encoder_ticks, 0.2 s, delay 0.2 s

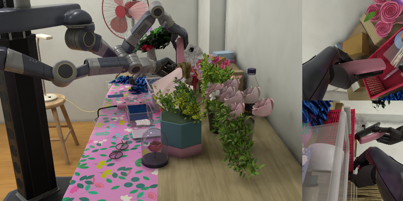R joints -67 73 -27 14 60 -14 -91, 324 551 111, 59 59 -55, -55 79 27, 0, tips 15 39 124, 20 51 125, 6 44 72, -10 40 64, -21 39 57. L joints -78 -66 142 92 32 -101 -6, 209 701 209, -26 21 -94, -64 -77 0, 9, tips 15 -36 123, 19 -64 125, 4 -56 125, -12 -52 120, -27 -56 108. Torso joints 397. Camera 1382 -586 547, -69 64 -33, 69 73 -4
1282,2880,1736,2208,2727,1888,1017,0,15,39,124,20,51,125,6,44,72,-10,40,64,-21,39,57,1158,1291,3665,3092,2410,893,1982,9,15,-36,123,19,-64,125,4,-56,125,-12,-52,120,-27,-56,108,397

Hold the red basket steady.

1281,2880,1736,2207,2728,1888,1017,0,17,51,120,19,41,121,6,44,68,-10,40,59,-21,40,54,1166,1304,3658,3090,2408,912,1972,0,23,-56,116,19,-43,117,4,-50,122,-14,-63,125,-26,-56,108,397
